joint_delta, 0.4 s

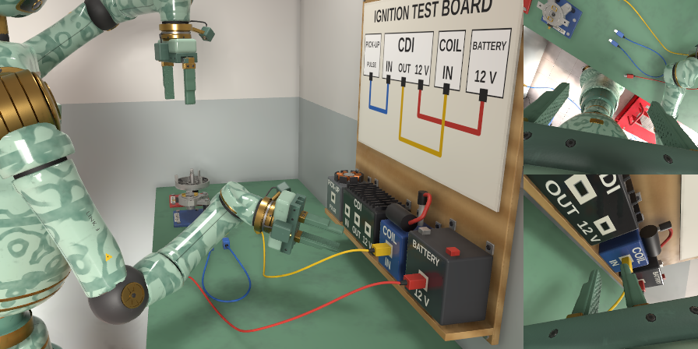R joints 23 14 -20 101 -24 -94 14, 568 -357 933, 64 -73 -22, 2 -28 96, 28. L joints 132 12 -96 92 -92 110 -137, 412 -1 1176, 0 0 -100, 0 -100 0, 110. Torso joints 317. Base. Camera 16 -1015 1291, 49 83 -26, 86 -51 -1

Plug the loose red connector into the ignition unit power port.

R434569510645662561429500
